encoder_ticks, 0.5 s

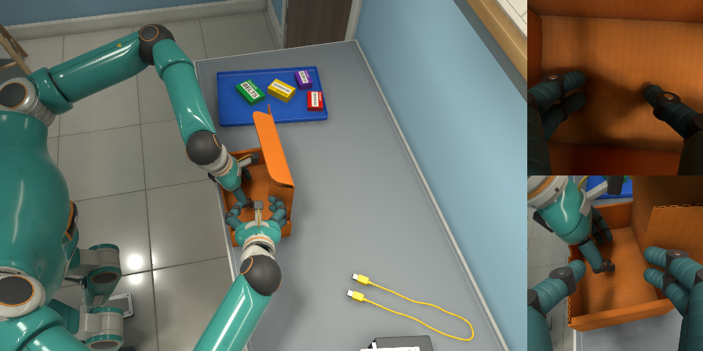R joints 91 74 -44 101 125 -52 46, 567 -80 130, 14 86 -49, 99 -15 2, 55, tips 0 -37 146, 12 35 146, -12 36 147. L joints 129 47 -87 102 -103 82 -3, 566 32 22, 38 6 -92, 2 -100 -6, 55, tips 0 37 146, 12 -36 147, -12 -36 147. Torso joints 312. Base. Camera 466 -567 991, 13 54 -83, 98 -21 1
3082,2888,1546,3197,3473,1459,2567,55,0,-37,146,12,35,146,-12,36,147,3515,2580,1059,3214,879,2984,2010,55,0,37,146,12,-36,147,-12,-36,147,312,0,0,2048

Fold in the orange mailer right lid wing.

3064,2881,1578,3151,3507,1392,2504,55,0,-37,145,12,34,147,-12,36,146,3504,2580,1053,3213,873,2974,2012,53,0,36,146,12,-36,147,-12,-33,147,312,0,0,2048
